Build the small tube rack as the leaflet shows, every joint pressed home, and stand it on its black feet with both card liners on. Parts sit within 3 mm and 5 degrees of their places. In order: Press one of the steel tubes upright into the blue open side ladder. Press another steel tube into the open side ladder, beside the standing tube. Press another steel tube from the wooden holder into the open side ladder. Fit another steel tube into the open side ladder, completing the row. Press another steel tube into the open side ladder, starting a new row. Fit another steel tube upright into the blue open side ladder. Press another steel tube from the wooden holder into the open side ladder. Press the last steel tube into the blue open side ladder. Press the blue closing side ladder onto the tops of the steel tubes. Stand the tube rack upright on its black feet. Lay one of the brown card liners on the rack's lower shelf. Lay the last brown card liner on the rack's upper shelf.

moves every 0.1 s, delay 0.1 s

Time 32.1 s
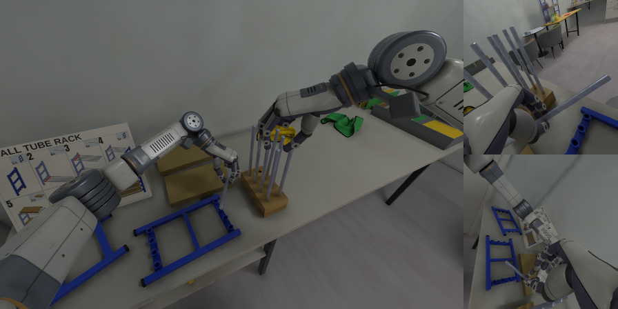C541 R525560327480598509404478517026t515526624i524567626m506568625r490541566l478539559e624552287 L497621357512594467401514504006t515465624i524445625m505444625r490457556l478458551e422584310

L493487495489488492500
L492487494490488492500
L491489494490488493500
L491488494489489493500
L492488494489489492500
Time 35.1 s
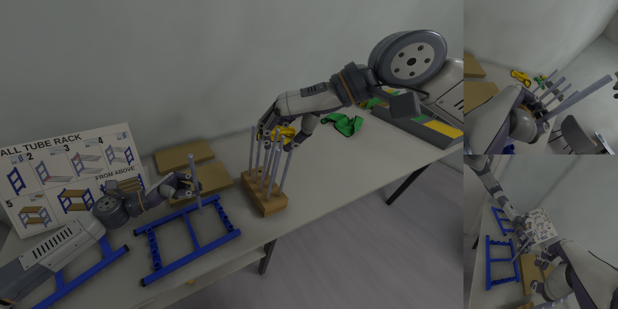C541 R525560327480598509404478517026t515526624i524567626m506568625r490541566l478539559e624552287 L475606333599505484484506401006t515465624i524445625m506444625r490457556l478458551e378605249

L497520496496496497500e508513484
L499521498
L500516500
hold
L500502500
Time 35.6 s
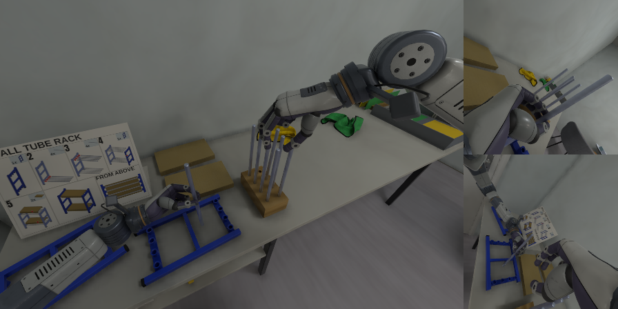C541 R525560327480598509404478517026t515526624i524567626m506568625r490541566l478539559e624552287 L474615332600500490490500400006t515465624i524445625m506444625r490457556l478458551e382611242

hold
hold
R484503502500499500500 L501502501500500501500
R467507503 L502505502499500502500
R450510505500498500500 L502507503498500502500
R444511506500497500500 L501506503
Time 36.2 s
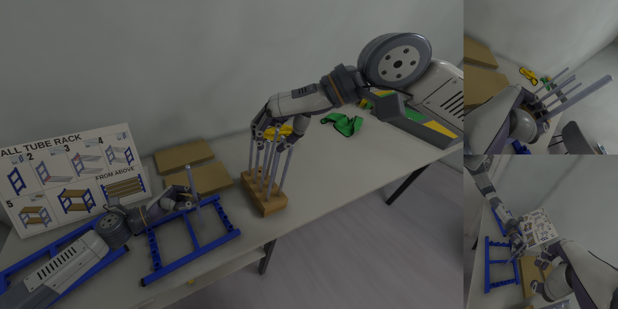C541 R519561328480598508404479516026t515526624i524567626m506568625r490541566l478539559e620552292 L474616332600501490490499400006t515465624i524445625m506444625r490457556l478458551e382611242

R442512506500497500500e459498535 L500503502499500501500
R442512505501497500500e457495532
R442511506501497501500e456497529
R443511506501497501500e455500526
R450510505500498501500e458500521 L500500500
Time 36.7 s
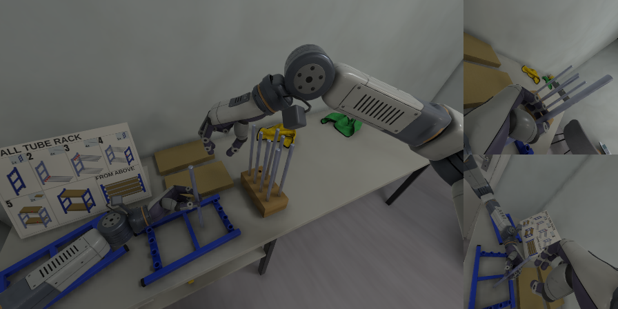C541 R491567331480598508403479511026t515526624i524567626m506568625r490541566l478539559e600551308 L474617333599502490490497401006t515465624i524445625m506444625r490457556l478458551e382610243

R461509504
R478504502
hold
R500499500501499500500
hold
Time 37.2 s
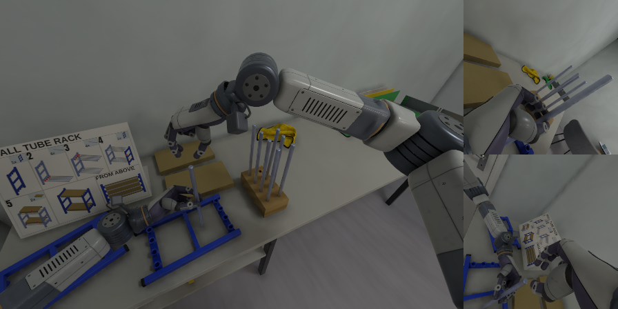C541 R475570332479598507403478510026t515526624i524567626m506568625r490541566l478539559e586551314 L475617332599502490490498401006t515465624i524445625m506444625r490457556l478458551e382610243

R500500500
hold
R501506500
R502516499
R502528499
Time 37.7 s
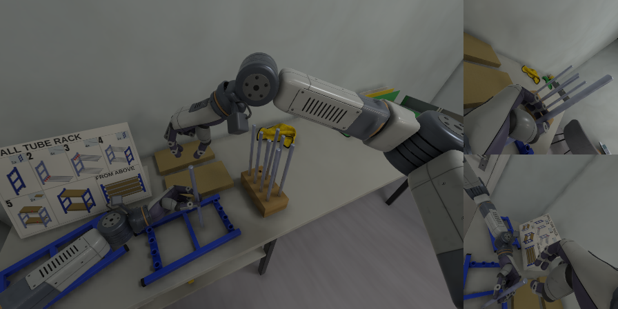C541 R475570332479597508403478508026t515526624i524567626m506568625r490541566l478539559e586551314 L475617333599502490490498401006t515465624i524445625m506444625r490457556l478458551e382610243

R501536500
R500539500
R500540500e504520497
R500539499e503518497
R500536500e502518497
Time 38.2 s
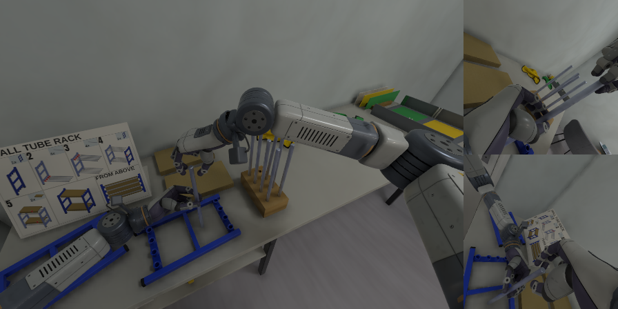C541 R476587332479598507403479508026t515526624i524567626m506568625r490541566l478539559e588561313 L474617332599502490490498401006t515465624i524445625m506444625r490457556l478458551e382610243

R500530500e503515497
R500523501
R500515500
R500507500
hold
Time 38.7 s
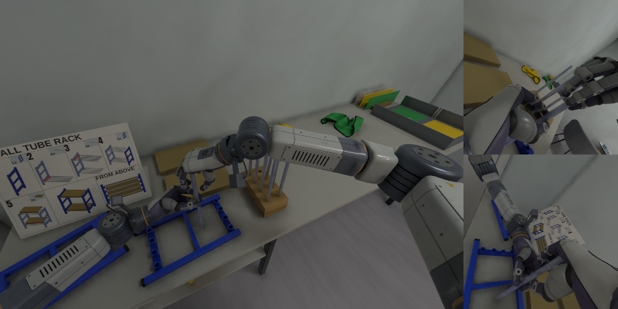C541 R475600332479597507403478508026t515526624i524567626m506568625r490541566l478539559e589567312 L474618333599502490490497401006t515465624i524445625m506444625r490457556l478458551e382610243

hold
Rt500505500i500494500m500496500 Lt504484495i497509497
hold
Rt500505500i500493500m500496500
Rt500504500i500494499m500496500
Rt500504500i500494499m500496500
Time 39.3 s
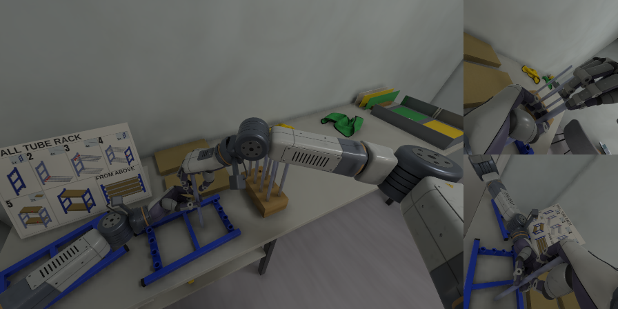C541 R475600332479597508403478508016t515531624i524561626m506564625r490541566l478539559e589567312 L474618333599502490490498401006t515465624i522445625m506444625r490457556l478458551e382611243

Rt500504500i500494500m500496500
Rt500504500m500496500
Rt500505500i499501500m500496500
Rt500499500m500495500
Rm500495500
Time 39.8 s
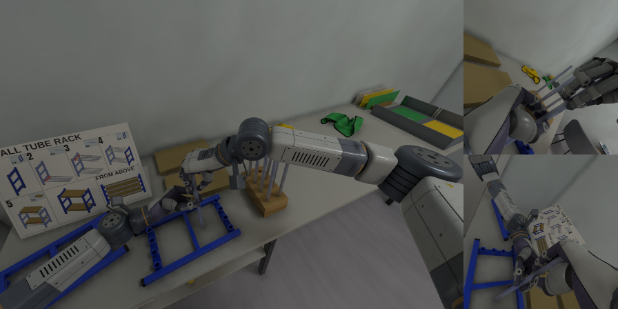C541 R475600332479597508403478508006t515536625i524556626m506558625r490541566l478539559e589567312 L474618333599502490490498401005t515465624i522445625m506444625r490457556l478458551e382611243

Rt501505499i499495499m500498499 Lt502486495i499509497m500507497
Rt501510497i499492498m500497497r500500498l501500499
Rt501513496i499491498m500495497r500500497l501500497
Ri498491497m500494497
Rr500500497l501500497 Li499509496
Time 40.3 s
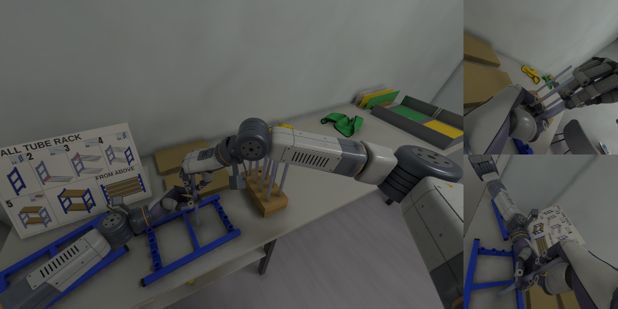C541 R475600332479597508403478508003t515539624i524556626m506558625r490541565l479539558e589568312 L475618332599502490490498401000t516461623i522448625m506449624r490457556l478458551e382611243

Ri498492497m500493497r500500497
Rl500500498
Rr500500497l500500498
hold
Rr500501497l500501498
Lt501494498i499504498m500501499
Lt500501500i500501500m500500501
Rt502510497r499501499l500501499 Lt500502500i500498500m500498500
